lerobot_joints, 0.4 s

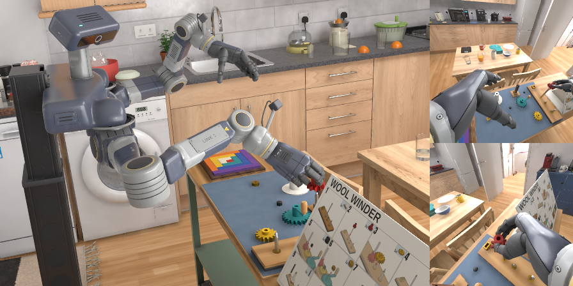R joints 80 92 -81 104 48 -69 119, 580 -431 223, 64 20 -74, 29 -96 0, 16, tips 15 30 124, 24 61 125, 6 61 125, -10 43 56, -22 42 51. L joints 20 99 -44 89 73 -89 78, 523 -39 410, -2 -63 -77, -100 4 0, 96, tips 15 12 123, 21 -106 124, 4 -106 125, -13 -107 122, -28 -104 102. Torso joints 544. Base. Camera 25 -1522 782, 25 90 -35, 95 -29 -7
{"right_j1.pos": 79.5, "right_j2.pos": 92.2, "right_j3.pos": -80.9, "right_j4.pos": 104.1, "right_j5.pos": 47.8, "right_j6.pos": -68.5, "right_j7.pos": 119.1, "right_grip.pos": 16, "right_thumb_x.pos": 15.1, "right_thumb_y.pos": 30.4, "right_thumb_z.pos": 124.1, "right_index_x.pos": 24.2, "right_index_y.pos": 61.3, "right_index_z.pos": 125.4, "right_middle_x.pos": 6.1, "right_middle_y.pos": 60.7, "right_middle_z.pos": 124.7, "right_ring_x.pos": -10.0, "right_ring_y.pos": 42.5, "right_ring_z.pos": 55.8, "right_little_x.pos": -21.9, "right_little_y.pos": 42.2, "right_little_z.pos": 50.7, "left_j1.pos": 19.8, "left_j2.pos": 98.9, "left_j3.pos": -44.3, "left_j4.pos": 89.4, "left_j5.pos": 73.3, "left_j6.pos": -88.6, "left_j7.pos": 77.6, "left_grip.pos": 100, "left_thumb_x.pos": 15.0, "left_thumb_y.pos": 12.0, "left_thumb_z.pos": 123.1, "left_index_x.pos": 21.1, "left_index_y.pos": -105.7, "left_index_z.pos": 124.2, "left_middle_x.pos": 4.0, "left_middle_y.pos": -106.2, "left_middle_z.pos": 125.3, "left_ring_x.pos": -12.5, "left_ring_y.pos": -106.9, "left_ring_z.pos": 121.5, "left_little_x.pos": -28.2, "left_little_y.pos": -104.4, "left_little_z.pos": 102.2, "t1.pos": 544.1, "forward.pos": 0.0, "left.pos": 0.0, "turn_left.pos": 0.0}

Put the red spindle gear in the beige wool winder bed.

{"right_j1.pos": 79.3, "right_j2.pos": 91.6, "right_j3.pos": -81.5, "right_j4.pos": 103.3, "right_j5.pos": 46.8, "right_j6.pos": -68.0, "right_j7.pos": 119.0, "right_grip.pos": 1, "right_thumb_x.pos": 18.3, "right_thumb_y.pos": 51.6, "right_thumb_z.pos": 117.0, "right_index_x.pos": 22.0, "right_index_y.pos": 49.4, "right_index_z.pos": 121.4, "right_middle_x.pos": 5.6, "right_middle_y.pos": 51.5, "right_middle_z.pos": 120.8, "right_ring_x.pos": -10.4, "right_ring_y.pos": 42.0, "right_ring_z.pos": 56.4, "right_little_x.pos": -21.6, "right_little_y.pos": 42.2, "right_little_z.pos": 50.6, "left_j1.pos": 19.8, "left_j2.pos": 98.9, "left_j3.pos": -44.2, "left_j4.pos": 89.4, "left_j5.pos": 73.3, "left_j6.pos": -88.6, "left_j7.pos": 77.6, "left_grip.pos": 100, "left_thumb_x.pos": 15.0, "left_thumb_y.pos": 12.0, "left_thumb_z.pos": 123.1, "left_index_x.pos": 21.1, "left_index_y.pos": -105.7, "left_index_z.pos": 124.2, "left_middle_x.pos": 4.0, "left_middle_y.pos": -106.2, "left_middle_z.pos": 125.3, "left_ring_x.pos": -12.6, "left_ring_y.pos": -106.9, "left_ring_z.pos": 121.5, "left_little_x.pos": -28.2, "left_little_y.pos": -104.4, "left_little_z.pos": 102.2, "t1.pos": 544.0, "forward.pos": -0.2, "left.pos": 0.2, "turn_left.pos": 0.0}
